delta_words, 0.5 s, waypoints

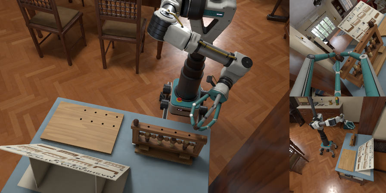R 239 728 460, -57 24 -78, -10 93 36, 21, tips 0 -15 199, 15 9 199, -16 9 199. Base. Camera 1758, 4 77 63, 100 -5 0

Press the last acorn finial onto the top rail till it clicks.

R right 36 down 20 near 17 tipnear 14 cw 2 tipright 5 close 15t500502499i493497498m508498498 B500500500
